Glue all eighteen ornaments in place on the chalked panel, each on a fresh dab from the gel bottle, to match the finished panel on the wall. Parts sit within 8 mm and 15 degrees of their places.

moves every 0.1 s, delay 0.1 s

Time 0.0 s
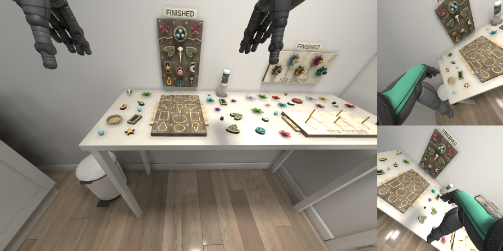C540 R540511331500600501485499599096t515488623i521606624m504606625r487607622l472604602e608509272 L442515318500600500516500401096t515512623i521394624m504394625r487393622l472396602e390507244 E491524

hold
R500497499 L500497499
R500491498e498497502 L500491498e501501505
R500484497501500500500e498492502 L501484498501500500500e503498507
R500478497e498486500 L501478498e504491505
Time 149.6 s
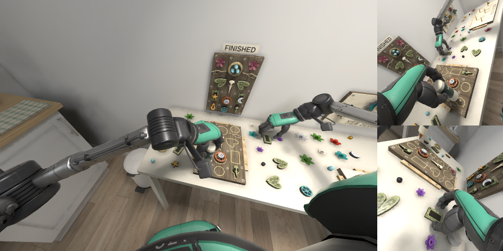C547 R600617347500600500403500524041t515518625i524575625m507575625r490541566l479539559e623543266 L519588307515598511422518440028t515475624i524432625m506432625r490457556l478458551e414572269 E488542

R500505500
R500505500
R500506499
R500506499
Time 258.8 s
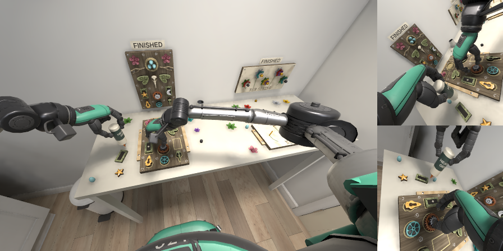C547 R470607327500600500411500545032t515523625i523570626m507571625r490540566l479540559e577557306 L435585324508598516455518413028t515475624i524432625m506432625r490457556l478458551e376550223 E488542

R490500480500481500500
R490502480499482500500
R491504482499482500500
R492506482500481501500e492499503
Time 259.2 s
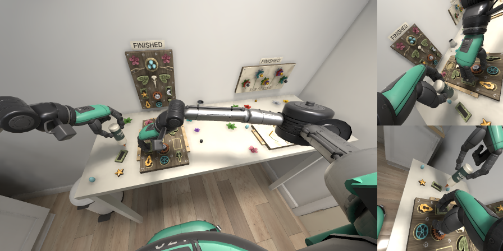C547 R466608319500600500402500519032t515523625i523570626m507571625r490540566l479540559e574557307 L435585324508598516455518413028t515475624i524432625m506432625r490457556l478458551e376550223 E488542

R493508483500482501500
R494509486500484500500
R495507489500487500500
R497505493500492500500
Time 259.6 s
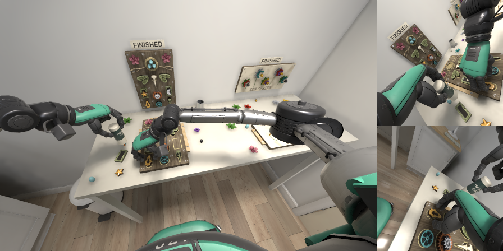C547 R463611312500600500400500492032t515523625i523570626m507571625r490540566l479540559e570557308 L435585324508598516455518413028t515475624i524432625m506432625r490457556l478458551e376550223 E488542

hold
R500501499499499500500
hold
hold
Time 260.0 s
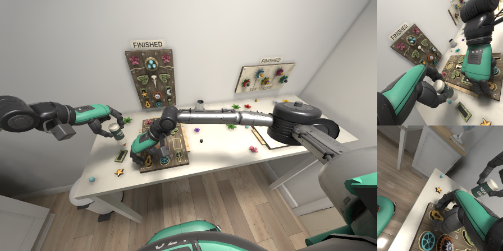C547 R462612311500600499401500487032t515523625i523570626m507571625r490540566l479540559e569558308 L435585324508598516455518413028t515475624i524432625m506432625r490457556l478458551e376550223 E488542

hold
R499501501501503500500
R498504501501505500500
R499507501500504500500
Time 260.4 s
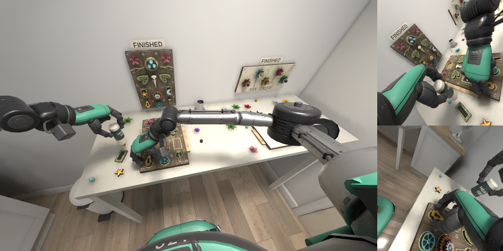C547 R462613311500600500400500490032t515523625i523570626m507571625r490540566l479540559e569558308 L435585324508598516455518413028t515475624i524432625m506432625r490457556l478458551e376550223 E488542

R500510500
R500509500
R500506500
hold
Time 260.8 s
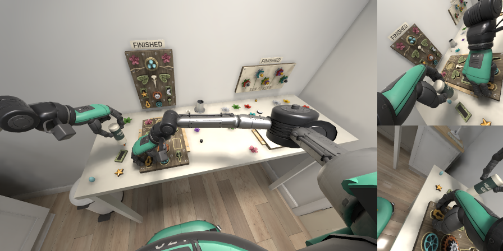C547 R461617311500600499400500493032t515523625i523570626m507571625r490540566l479540559e569560307 L435585324508598516455518413028t515475624i524432625m506432625r490457556l478458551e376550223 E488542

hold
Rt500506500i500493500m500494500
Rt500512500i500488500m500489500
Rt500513500i500493499m500488500
Rt500501499i500495499m500499499
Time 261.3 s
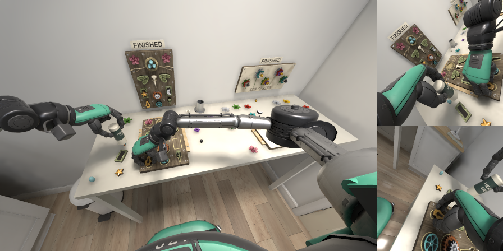C547 R461617311500600500400500493023t515527625i524565626m507566626r490540566l479540559e569560307 L435585324508598516455518413028t515475624i524432625m506432625r490457556l478458551e376550223 E488542

Rt500505498m499498498r500500499
Rr500500497l500500498
hold
Rr500500497l500500497
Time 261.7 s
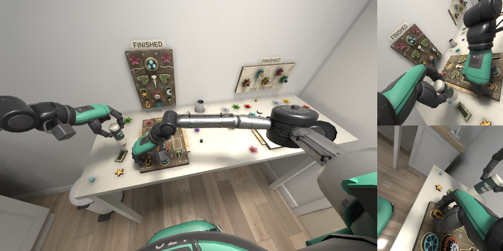C547 R461617311500600500400500493021t515527625i524563626m506565625r490540565l479540559e569560307 L435585324508598516455518413028t515475624i524432625m506432625r490457556l478458551e376550223 E488542

hold
hold
Rr500501498
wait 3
R501500500
hold
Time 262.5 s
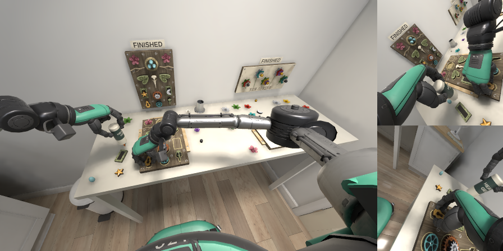C547 R461617311500600500400500493021t515528625i524563626m506565625r490541561l478540556e569560307 L435585324508598516455518413028t515475624i524432625m506432625r490457556l478458551e376550223 E488542

R501499500
hold
R500498500
hold
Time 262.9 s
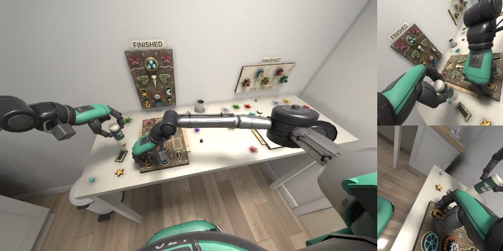C547 R462616311500600499400500492021t515528625i524563626m506565625r490541561l478540556e569560307 L435585324508598516455518413028t515475624i524432625m506432625r490457556l478458551e376550223 E488542

hold
hold
hold
R500500499
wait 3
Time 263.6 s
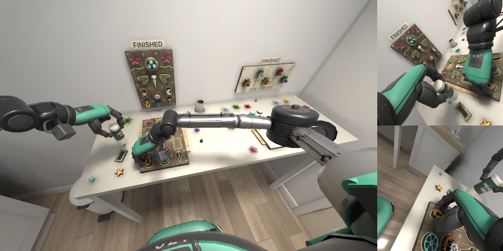C547 R461616311500600499400500492021t515528625i524563626m506564625r490541561l478540556e569560307 L435585324508598516455518413028t515475624i524432625m506432625r490457556l478458551e376550223 E488542

R500499500
R500498500
R500497500
hold
R501498500
R501497500
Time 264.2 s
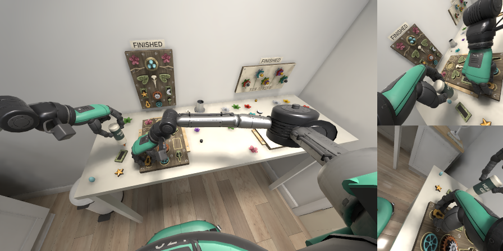C547 R461615311500600500400500492021t515528625i524563626m506564625r490541561l478540556e569559307 L435585324508598516455518413028t515475624i524432625m506432625r490457556l478458551e376550223 E488542

hold
hold
hold
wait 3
R500492500
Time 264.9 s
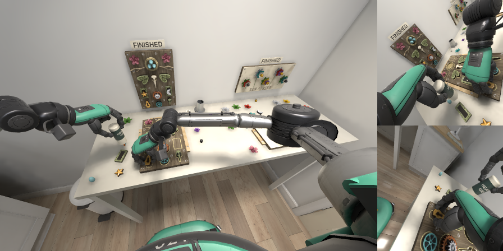C547 R462615311500600499400500493021t515528625i524563626m506564625r490541561l478540556e569559307 L435585324508598516455518413028t515475624i524432625m506432625r490457556l478458551e376550223 E488542

R502485501 L501499499
R512480509t502505499l501501499 L507499497
R523480517 L515500494
R534486525e528489495 L528500488
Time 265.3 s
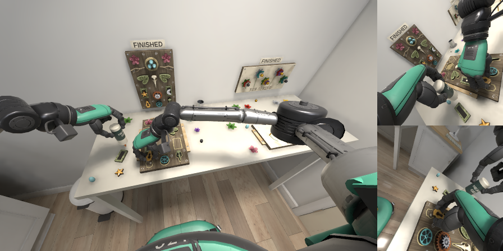C547 R465608314500600500400500493021t515528625i524563626m506564625r490541561l479540555e571557308 L437585323508598516455518413028t515475624i524432625m506432625r490457556l478458551e377550223 E488542

R540494529e531491492 L540501483
R540498529e528495490 L545507481e505512513
R536500526e523496491 L543512482
R526500520 L531515486
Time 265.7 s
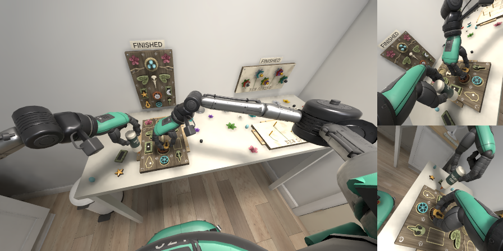C547 R481606326500600500400500493021t516528625i524563626m506564625r490541561l479540555e583553305 L454587316508598517455518413028t515475624i524432625m506432625r490457556l478458551e378555227 E488542

R516500513 L518517491
R507500506 L509515496
L503510498
R500500499500500500500 L501505499
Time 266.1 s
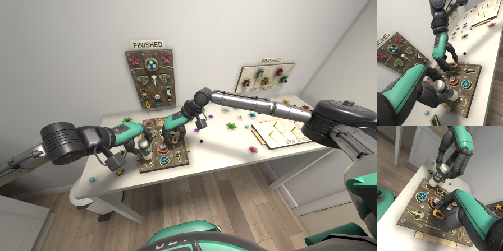C547 R488606331500600500400500492021t516528625i524563626m506564625r490541561l479540555e588553303 L461594313508598517455518413028t515475624i524432625m506432625r490457556l478458551e381560230 E488542

Rt500505499m501499500
L500495500
L499489500
L499485500
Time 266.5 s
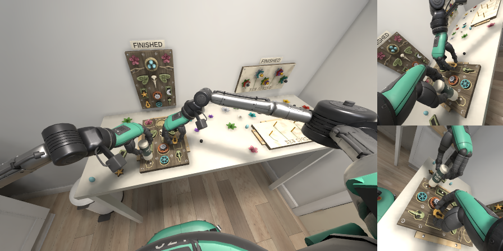C547 R488606331500600500400500492021t515528625i524563626m507565625r490541561l479540555e588553303 L461593313508598516455519413028t515475624i524432625m506432625r490457556l478458551e381561230 E488542

L500486500
R500499500 L501491500
hold
Lt499491498
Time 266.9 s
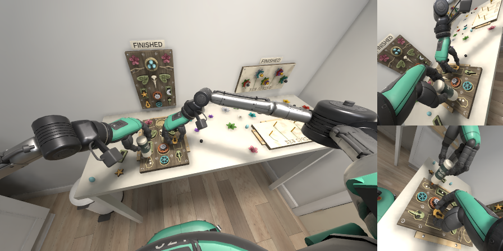C547 R488606331500600500400500492021t515528625i524563626m507565625r490541561l479540555e588553303 L461589313508598516455518413028t515475624i524432625m506432625r490457556l478458551e380559231 E488542

hold
L500500499
L500500497500503500500
L500500494500506500500
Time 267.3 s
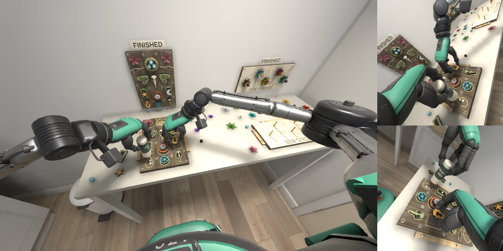C547 R488606331500600499400500492021t515528625i524563626m507565625r490541561l479540555e588553303 L461589313509598516455518413028t514475624i524432625m506432625r490457556l478458551e380559231 E488542

L499502492500510500500
L499505490500513500500
L500506492500511499500
L500505496500507499500
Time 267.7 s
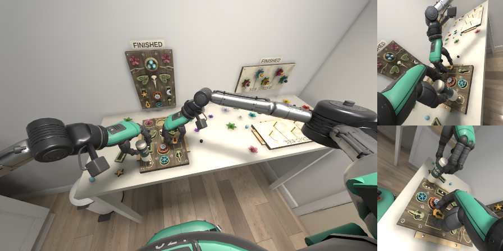C547 R488606331500600500400500492021t515528625i524563626m507565625r490541561l479540555e588553303 L461590309511598515441518421028t514475624i524432625m506431625r490457556l478458551e379557228 E488542

L500503499t501491498
hold
hold
hold
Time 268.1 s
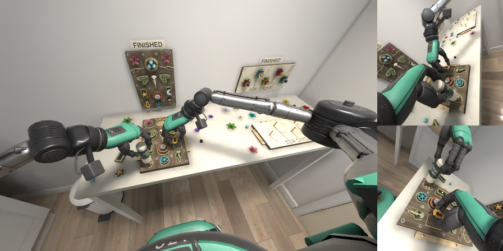C547 R488606331500600499400500492021t515528625i524563626m507565625r490541561l479540555e588553303 L461592309512598514438519424028t515475624i524432625m506432625r490457556l478458551e378556226 E488542

hold
L500500498
L501501497
L502502496
L502503496500501500500
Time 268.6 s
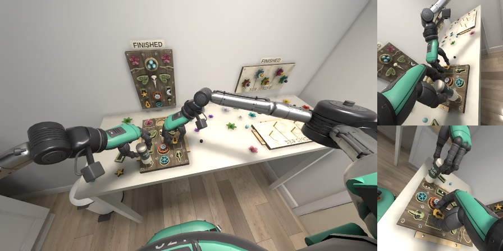C547 R488606331500600499400500492021t515528625i524563626m507565625r490541561l479540555e588553303 L462592308512598515438519424028t515475624i524432625m506432625r490457556l478458551e378556226 E488542

L501504497
L501505499
L501505500
L500505500
